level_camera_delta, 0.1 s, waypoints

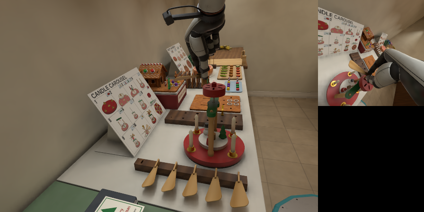R 128 167 611, 18 98 11, -15 -8 99, 0, tips 21 55 176, 24 76 178, 9 64 89, -14 61 79, -31 60 72. Base. Camera 485, -4 41 91, 100 10 0

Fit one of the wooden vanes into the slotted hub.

R508503504500500499500t502513496i502485495m500500500r500500500l501500500 B499500500
